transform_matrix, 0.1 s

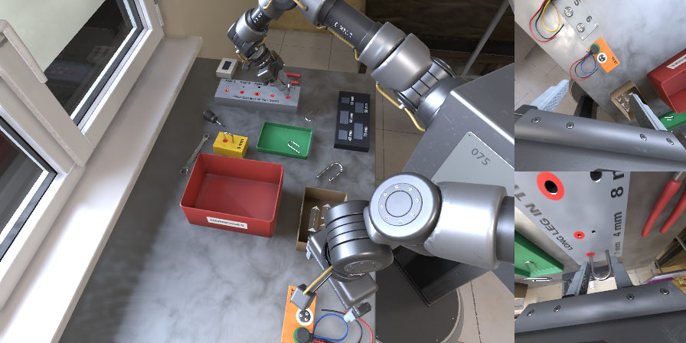R 168 -677 74, -49 37 -79, -61 -79 0, 38. L 457 -17 258, 0 0 -100, 0 -100 0, 110. Camera 623 72 846, -22 -51 -83, -90 44 -4
right matrix: 0.625 -0.607 -0.491 0.168 -0.481 -0.794 0.371 -0.677 -0.615 0.004 -0.788 0.074; gripper: 0.038
left matrix: 1.000 0.001 0.000 0.457 0.001 -1.000 0.000 -0.017 0.000 0.000 -1.000 0.258; gripper: 0.110

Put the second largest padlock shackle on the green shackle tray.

right matrix: 0.626 -0.607 -0.489 0.169 -0.480 -0.794 0.373 -0.677 -0.615 0.002 -0.788 0.094; gripper: 0.000
